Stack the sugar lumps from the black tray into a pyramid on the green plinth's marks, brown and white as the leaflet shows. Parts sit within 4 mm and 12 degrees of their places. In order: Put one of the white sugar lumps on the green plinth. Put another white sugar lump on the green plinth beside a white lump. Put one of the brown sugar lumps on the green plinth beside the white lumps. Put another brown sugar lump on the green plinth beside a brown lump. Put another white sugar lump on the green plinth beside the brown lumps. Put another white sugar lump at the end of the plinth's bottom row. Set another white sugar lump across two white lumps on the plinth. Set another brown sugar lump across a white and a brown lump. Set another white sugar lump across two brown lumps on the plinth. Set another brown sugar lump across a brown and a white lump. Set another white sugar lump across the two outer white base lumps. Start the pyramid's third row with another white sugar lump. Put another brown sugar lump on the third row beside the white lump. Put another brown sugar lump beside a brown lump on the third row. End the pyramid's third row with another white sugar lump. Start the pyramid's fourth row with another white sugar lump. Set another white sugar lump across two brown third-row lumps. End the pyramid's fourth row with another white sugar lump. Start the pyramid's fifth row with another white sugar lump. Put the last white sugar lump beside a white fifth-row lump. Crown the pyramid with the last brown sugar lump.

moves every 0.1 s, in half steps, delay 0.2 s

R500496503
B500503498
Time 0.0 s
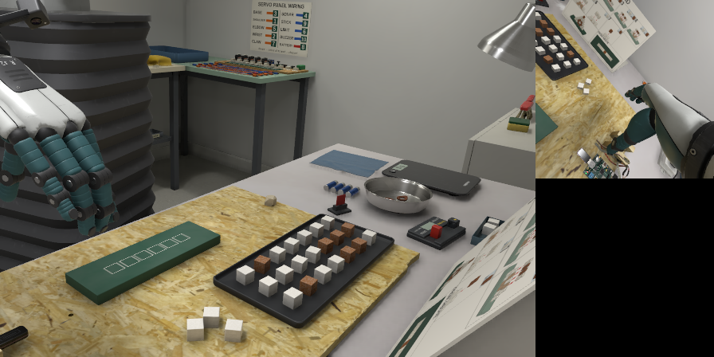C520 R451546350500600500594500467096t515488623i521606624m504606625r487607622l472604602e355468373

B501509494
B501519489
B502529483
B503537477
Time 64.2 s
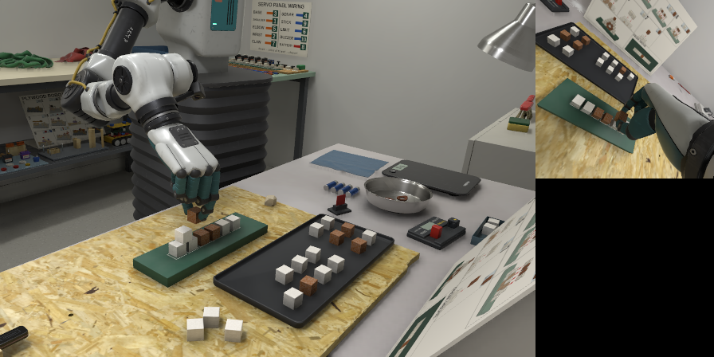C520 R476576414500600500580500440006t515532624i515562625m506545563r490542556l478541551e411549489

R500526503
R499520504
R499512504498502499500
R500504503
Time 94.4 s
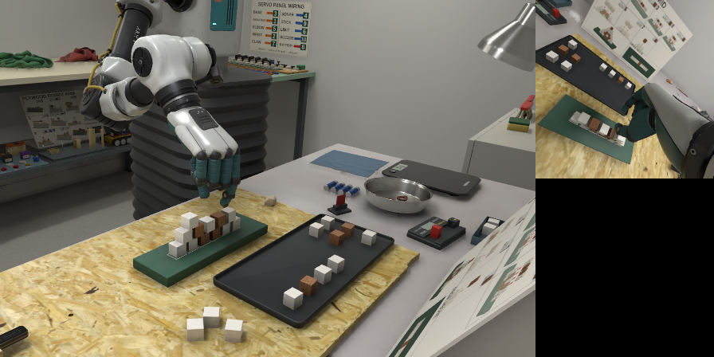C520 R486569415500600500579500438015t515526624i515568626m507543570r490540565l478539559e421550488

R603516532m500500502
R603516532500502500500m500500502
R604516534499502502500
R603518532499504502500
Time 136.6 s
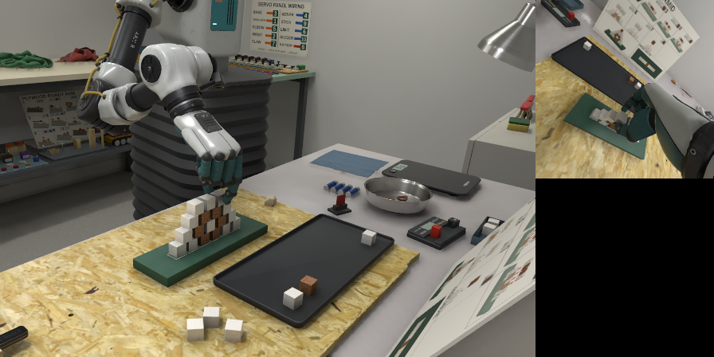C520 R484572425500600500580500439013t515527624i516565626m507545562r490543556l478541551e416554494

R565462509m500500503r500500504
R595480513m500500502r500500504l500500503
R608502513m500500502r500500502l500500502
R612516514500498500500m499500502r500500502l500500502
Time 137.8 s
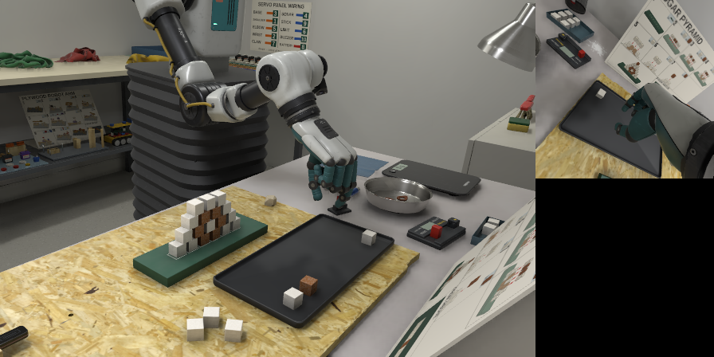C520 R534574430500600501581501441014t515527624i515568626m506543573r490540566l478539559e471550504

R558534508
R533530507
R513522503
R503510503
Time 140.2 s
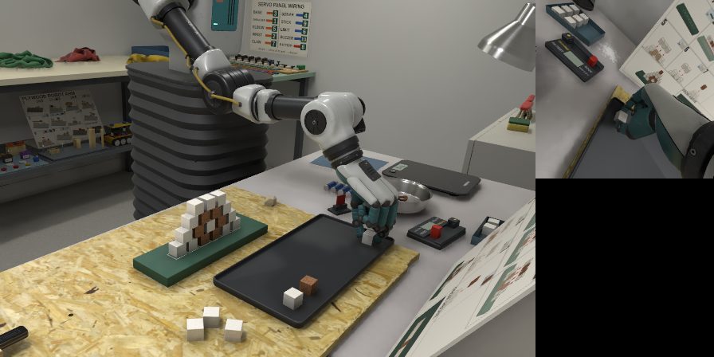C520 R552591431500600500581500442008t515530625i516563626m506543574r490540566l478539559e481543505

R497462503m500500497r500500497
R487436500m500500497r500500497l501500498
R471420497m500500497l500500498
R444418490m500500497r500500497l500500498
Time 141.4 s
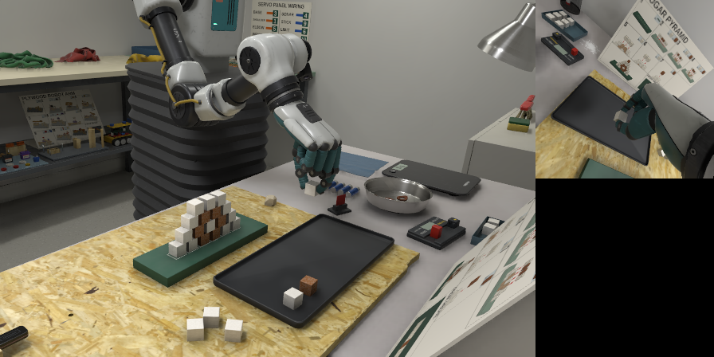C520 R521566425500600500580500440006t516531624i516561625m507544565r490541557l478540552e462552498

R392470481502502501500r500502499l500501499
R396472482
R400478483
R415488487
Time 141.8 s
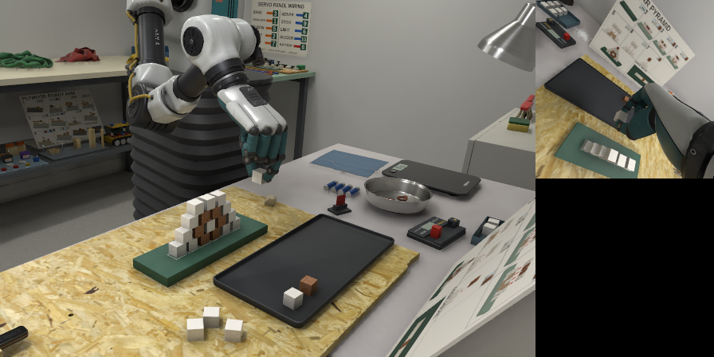C520 R499560421500600499580500440006t516531624i516561626m507545563r490542556l478541551e439552490

R432498488
R458510494
R481516498
hold
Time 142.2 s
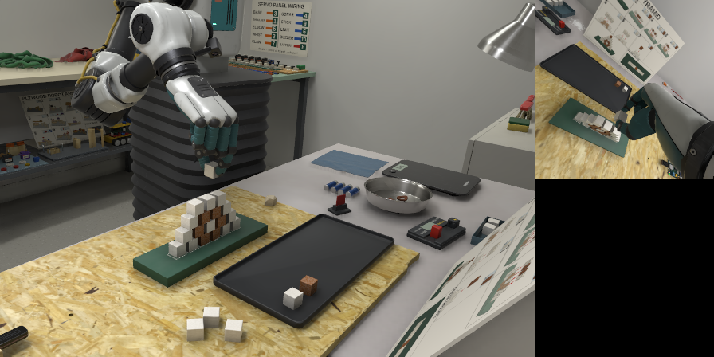C520 R481558417499600500580500439006t516531624i516561626m507545563r490543556l478542551e415546485

R500502503
hold
hold
hold
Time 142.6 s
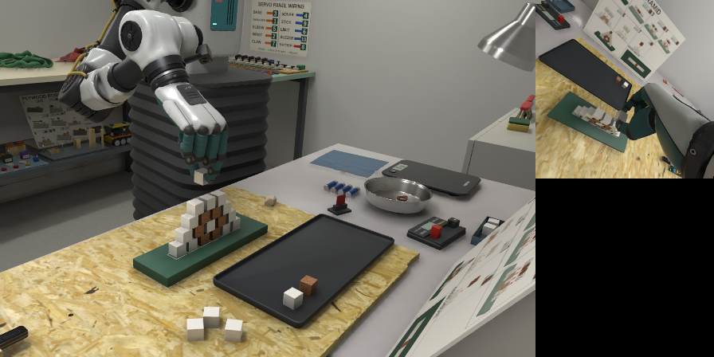C520 R479561417499600500580501439006t516531624i516561626m507545563r490543556l478542551e411546486

R499508502
R499518502
R499528502501500498500
R499526502
R499522502
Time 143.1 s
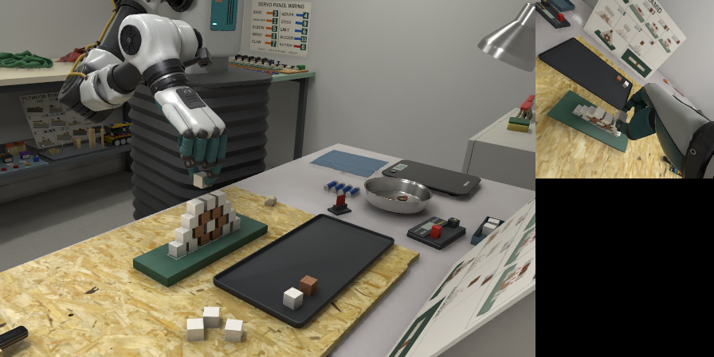C520 R478563417499600500580500439006t516531624i516561626m507545563r490543556l478542551e411546486

R499512502498502499500
R500506503
R500500503
hold
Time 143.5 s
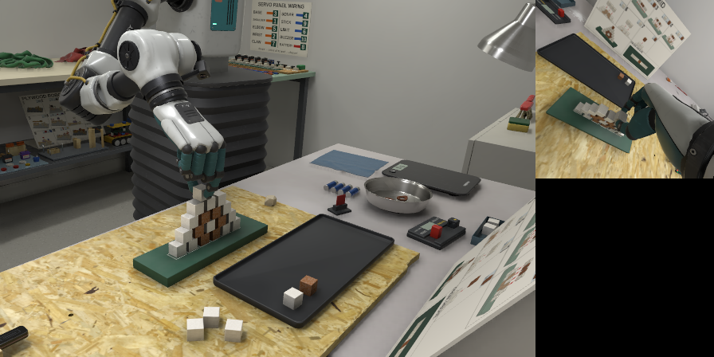C520 R478568417500600500579500439006t516531624i516561626m507545563r490543556l478542551e410548488

hold
R500496503t501506499i501494499
Rt499500500i500499500
Rt500498500i500502500
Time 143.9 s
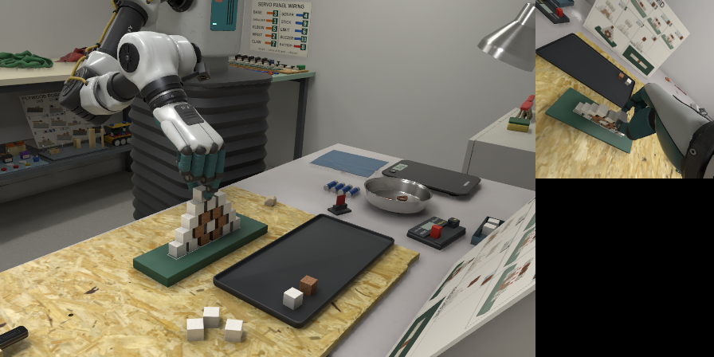C520 R478568417501600500579500439006t516531624i516561626m507545563r490543556l478542551e410548488

R500496503t500496500i500504500
R500494503t501496500i500505500
R500488503t500497500
R500476503t500499500m500501503r500498504l501498503
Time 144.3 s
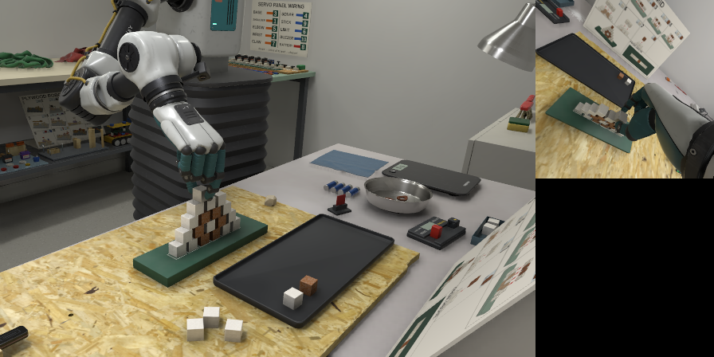C520 R478568417501600500579500439011t515528624i516564626m507545563r490543556l478542551e410548488

R503466500m500498507l500499503
R518458484500504500500m500499509r500498507l501498506
R535456467500508500500i499501499r500500504l500499503
R556468448500512500500t499500500m500500505r500500503
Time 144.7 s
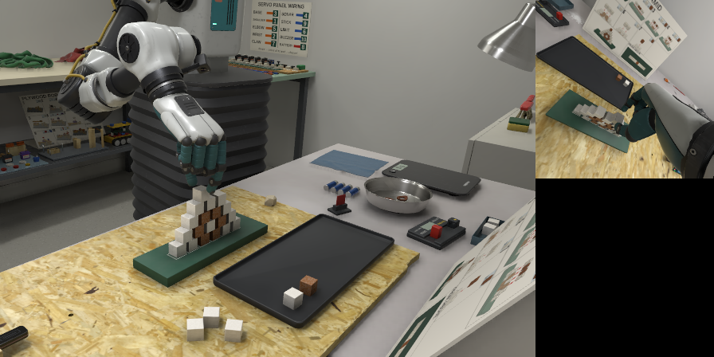C520 R478564416500600500579500439014t516526624i516567626m507544567r490541559l478541553e410547487

R568484436499514502500r500500502l500500502
R569498435499514502500r500500502
R565502440499514502500r500500502
R552504449499510502500r500500502l501500502
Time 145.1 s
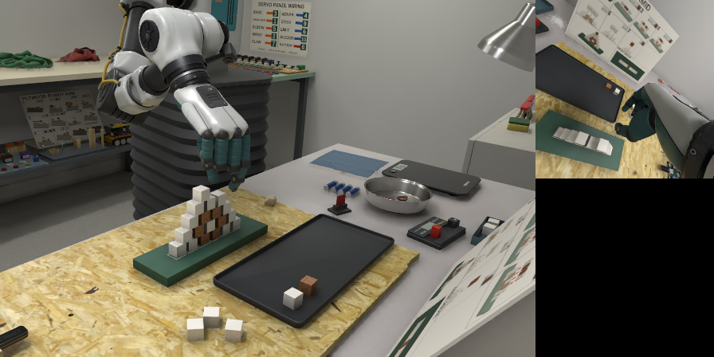C520 R489559405500600501574500432014t515526624i515568625m507543574r490541563l478540557e431546482

R543504460497506500500
R528502472r500499501
R518500484497502500500l500499501
R511498493
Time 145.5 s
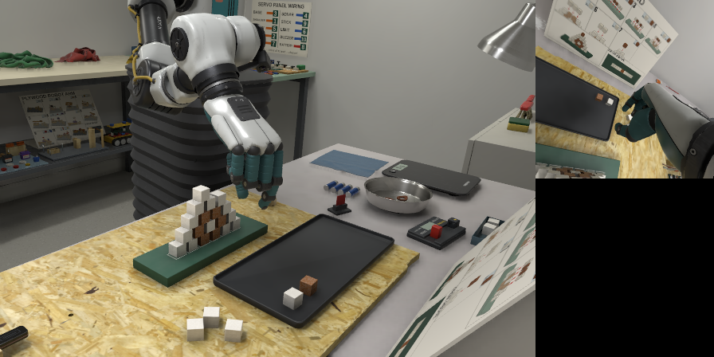C520 R500561395500600501569501428014t515526624i515568625m507543574r490541566l479540559e449539479

hold
hold
R497496503
hold
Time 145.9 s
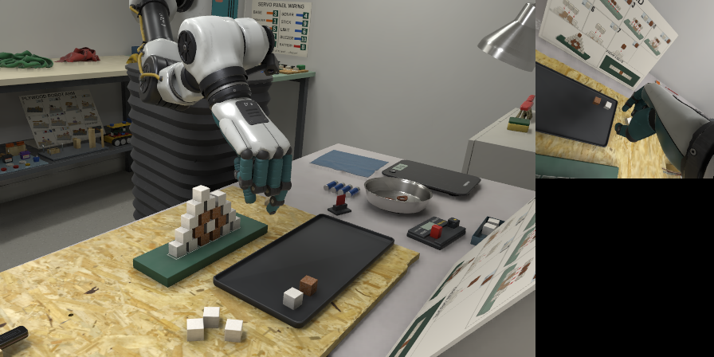C520 R502561393500600500569500428014t515526624i515568625m507543574r490540566l478539560e453537478

hold
B500499501
B502491508
B504479520
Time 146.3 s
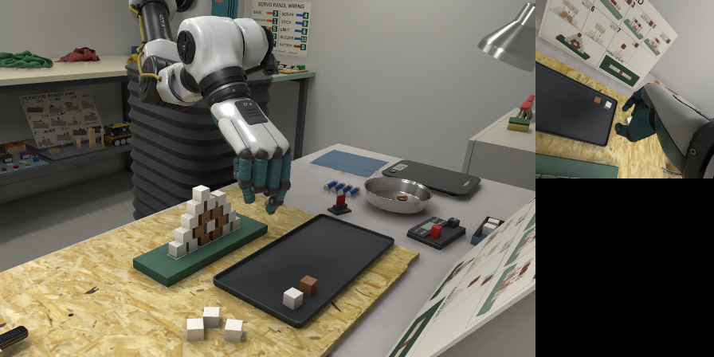C520 R502561393500600500569500428014t515526624i515568625m507543574r490540566l478539560e452537479

B506469529
B507467530
B505476521
hold
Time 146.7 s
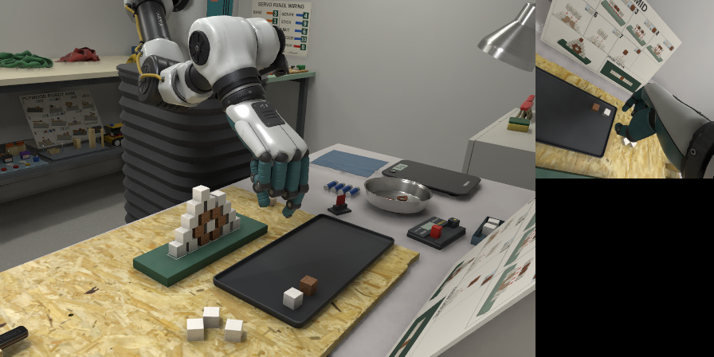C520 R508561388500600500573500432014t515526624i515568625m507543574r490540566l478539560e453537472

hold
hold
hold
hold
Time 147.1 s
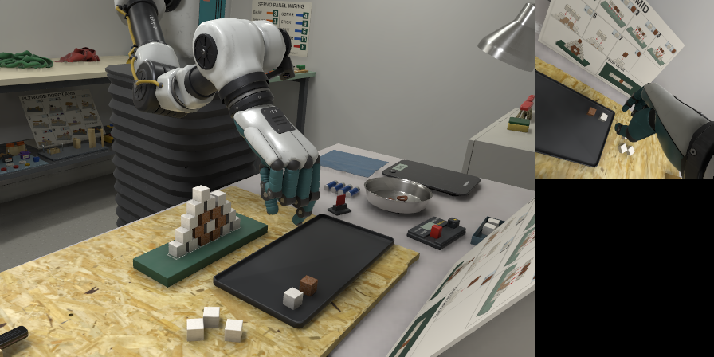C520 R510561386500600500575500434014t515526624i515568625m507543574r490540566l478539560e454537467

hold
hold
hold
hold
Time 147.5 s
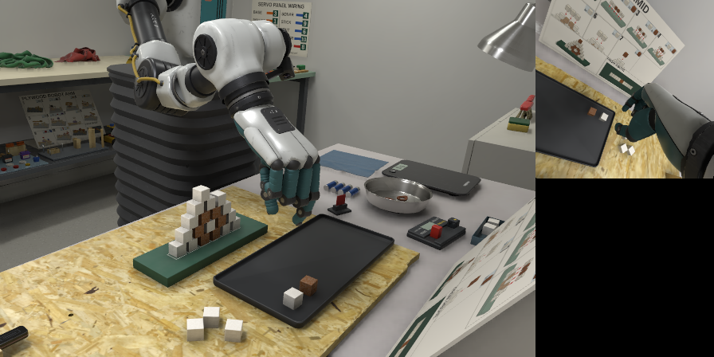C520 R510561386500600500575500434014t515526624i515568625m507543574r490540566l478539560e454537467

hold
hold
R503512500
R505528497
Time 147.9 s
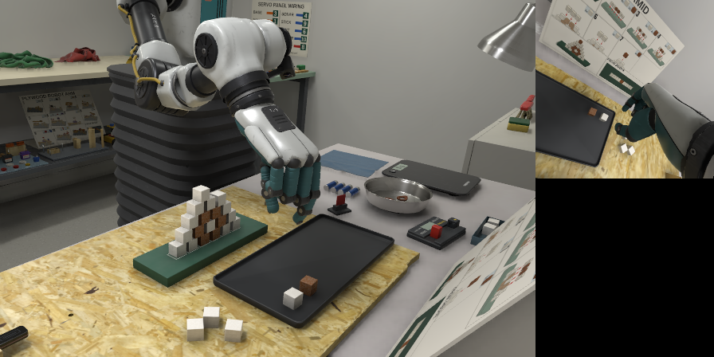C520 R510561386500600500575500434014t515526624i515568625m507543574r490540566l478539560e454537467

R512550495
R515562491
R516566493
R514560493
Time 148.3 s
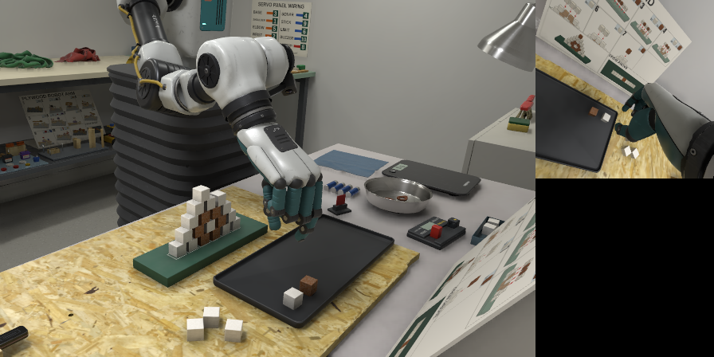C520 R512569385500600500575500434014t515526624i515568625m507543574r490540566l478539560e455537467

R511550493
R508538496
R504526498
R502516501
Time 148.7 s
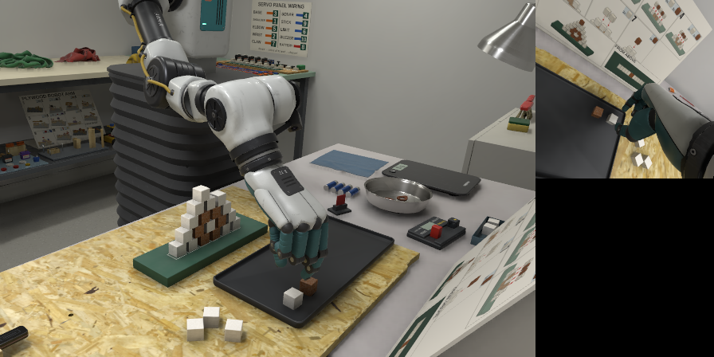C520 R514581383500600500575500434014t515526624i515568625m507543574r490540566l478539560e458536468

R500506503
hold
hold
hold
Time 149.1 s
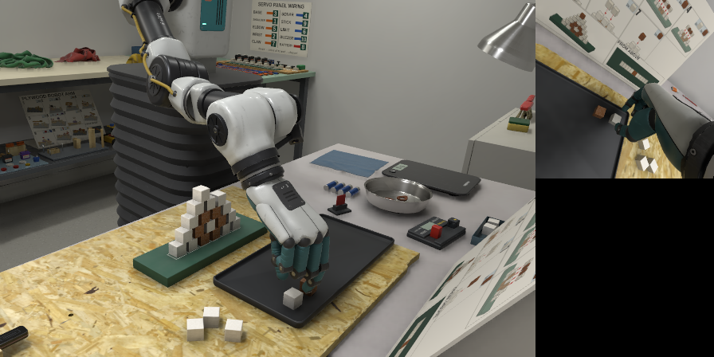C520 R515584382500600500575500434014t515526624i515568625m507543574r490540566l478539560e460535468

R499510502
R499524502
R500528503498502499500
R500522503
R499512504
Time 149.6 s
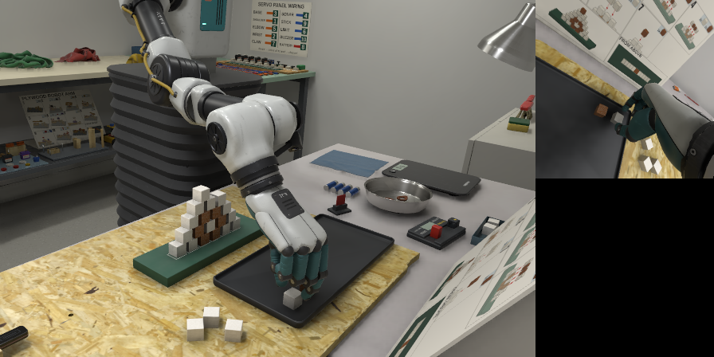C520 R515588382500600500575500434014t515526624i515568625m507543574r490540566l478539560e460534468

R499502504500500500500
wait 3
Rt500505500i500496500
R500496503
Rt500505500
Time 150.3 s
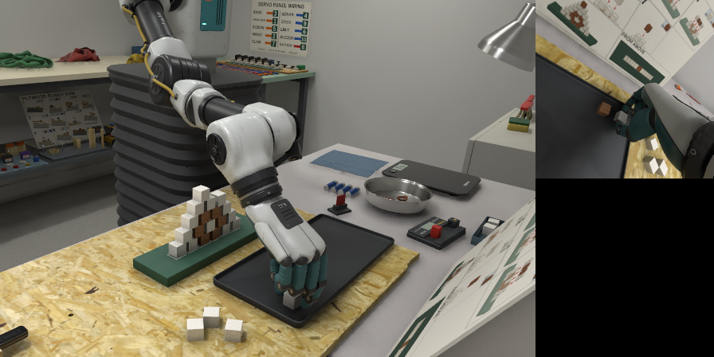C520 R515591382500600500575500433014t515526624i515568625m507543574r490540566l478539560e460534468

Rt500504500i500496500
R499496504i500496500
R499494504t500501500i500499500
R499480504t501505498i501496498m499500499r500500499l500501499
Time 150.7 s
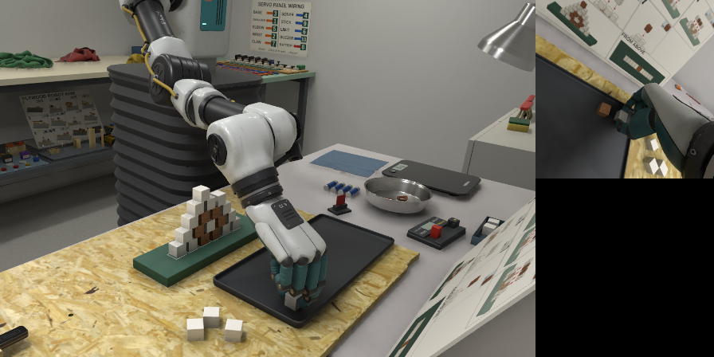C520 R515591382500600500575500433008t515531625i515565625m507543574r490540566l478539560e461534468

R498458506t501509497i501492497m500500497r500500497l501500497
R492428509500498500500t501511496i502490497
R486408517t501510497m500500497r500500497l501501497
R473404532500496500500m500500497r500500497l501501497
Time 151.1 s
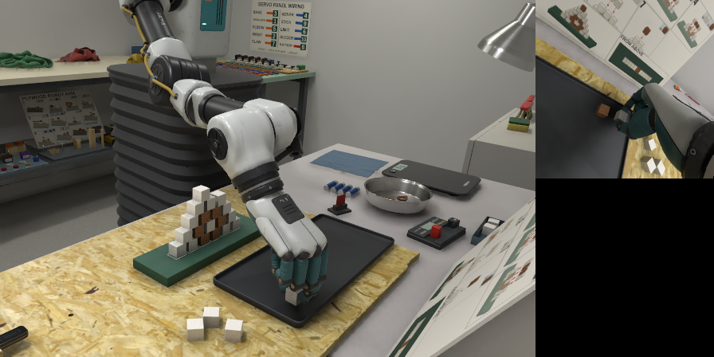C520 R515588382500600500575500433006t515532624i515563625m506543573r490540565l478539559e460535469

R461410551500496500500m500500497
R447426568502496501500m500500497r500500497l500500498
R437440580502496501500
R429454587502496501500m500500497r500501497l500500498
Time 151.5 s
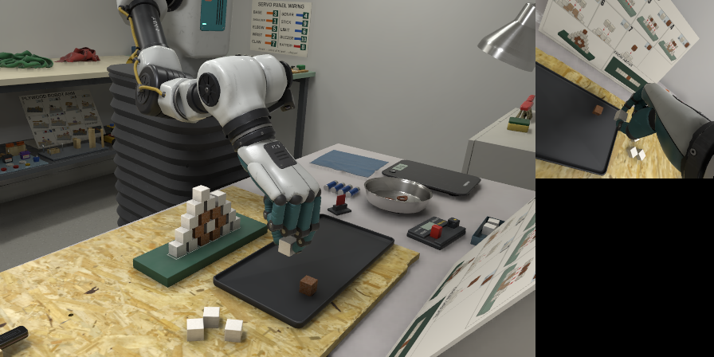C520 R510571388500600499576499435005t515533624i516563625m507543569r490540561l479540555e452541470

R426462590503494500500
R428470591503494500500
R429476589m500501498r500501498l500501498
R438486579502496501500
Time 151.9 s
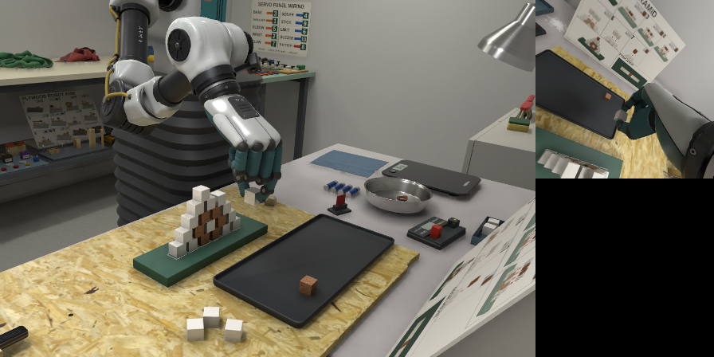C520 R497561404500600499578499437005t515533624i516563625m507543566r490541558l479540553e433550473

R451498566
R469510544m500501498r499501499l500501499
R485518524
R495514509
